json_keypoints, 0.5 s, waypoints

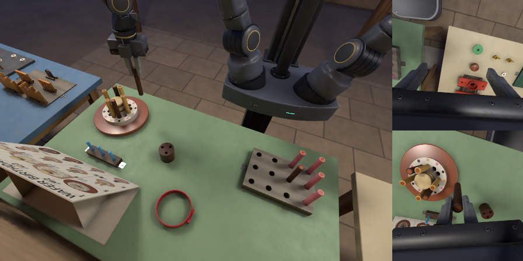R 308 -529 254, 0 1 -100, -20 98 1, 17. L 330 438 265, 0 0 -100, 0 100 0, 110. Base. Camera 813 -169 659, -61 -16 -78, -28 96 3
{"right": {"points": [308.1, -529.9, 373.6, 312.0, -547.2, 253.5, 304.4, -510.8, 253.8]}, "left": {"points": [330.6, 438.2, 385.0, 330.4, 503.1, 264.9, 330.4, 373.1, 265.0]}, "base": [0.0, 0.0, 0.000]}

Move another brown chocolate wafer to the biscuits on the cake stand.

{"right": {"points": [303.6, -601.5, 320.1, 307.7, -618.9, 200.2, 300.2, -584.4, 200.1]}, "left": {"points": [330.6, 437.8, 385.1, 330.5, 502.8, 265.0, 330.5, 372.8, 265.1]}, "base": [0.2, 0.0, 0.000]}
